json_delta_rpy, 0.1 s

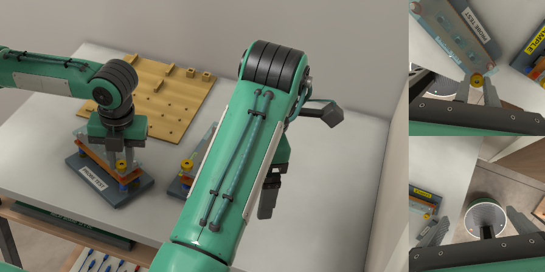R 578 11 300, 0 0 -100, 0 -100 0, 110. L 372 265 104, 1 0 -100, 97 -22 1, 24. Base. Camera 384 -530 917, 14 72 -68, 99 -15 5

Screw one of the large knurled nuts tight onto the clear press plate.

{"left": {"position": {"x": 0.1, "y": 0.0, "z": 0.0}, "rotation": {"roll": -0.1, "pitch": 0.3, "yaw": -11.8}, "grip": 0.21}}
